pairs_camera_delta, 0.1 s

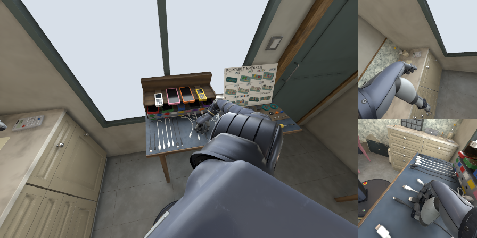R 155 94 832, 2 91 42, -99 8 -11, 5, tips 18 33 105, 18 63 108, 6 44 74, -10 41 65, -22 39 60. L -479 -11 319, 0 65 76, 79 46 -39, 96, tips 15 12 123, 21 -106 124, 4 -106 125, -13 -107 122, -28 -104 102. Base. Head -53 50. Camera 691, 0 -65 -76

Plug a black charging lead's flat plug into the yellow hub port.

R: position x=+1 y=+5 z=+2 rotation rx=-0.2 ry=+0.0 rz=+0.0 grip=+1 thumb thumb_x=-2 thumb_y=-1 thumb_z=+2 index index_x=+0 index_y=-2 index_z=+0 middle middle_x=+0 middle_y=+0 middle_z=+0 ring ring_x=+0 ring_y=+0 ring_z=+0 little little_x=+0 little_y=+0 little_z=+0 | L: position x=+0 y=-1 z=+1 rotation rx=-0.1 ry=+0.0 rz=+0.0 | base forward=+0 left=+0 turn_left=+0.0
